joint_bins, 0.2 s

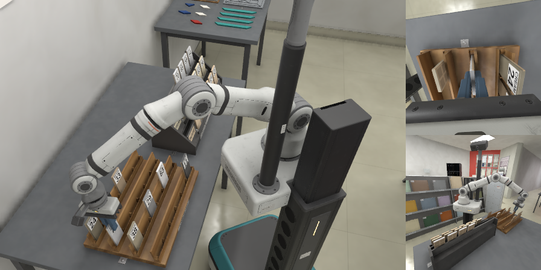R joints -94 58 64 8 67 127, -14 655 108, -12 -16 -98, 59 78 -20, 6. Torso joints 591. Base. Camera -706 648 1113, 66 -28 -69, -38 -92 1

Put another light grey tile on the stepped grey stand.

129 123 123 127 137 129 1 128 128 128 128
